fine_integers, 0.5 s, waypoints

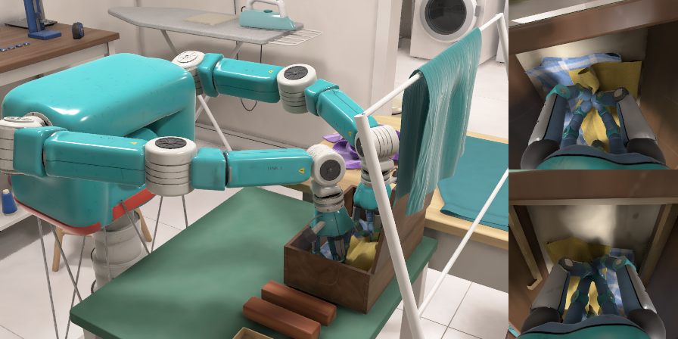R 617 12 31, 18 0 -98, -68 72 -13, 0, tips 0 -2 115, 9 0 120, 0 4 127, -6 0 128. L 637 150 31, 4 0 -100, 83 55 3, 0, tips 0 5 118, 11 0 116, 0 -9 120, -6 0 120. Base. Camera 1025 -934 737, -48 76 -44, 85 53 -1
61696,1210,3097,-11074,27542,-1083,0,0,-176,11509,887,0,11956,0,357,12688,-560,0,12762,63691,14993,3139,14706,27346,227,47,0,467,11783,1108,0,11636,0,-920,12004,-610,0,12008,0,0,0

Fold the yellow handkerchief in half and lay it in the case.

61734,1242,2796,-11076,27545,-1089,0,0,1256,10218,-2373,0,8685,0,-4709,7001,4766,0,7049,63404,14964,2621,12177,28721,203,0,0,-1602,10042,-1366,0,9693,0,2630,8560,2977,0,8290,1,-2,3
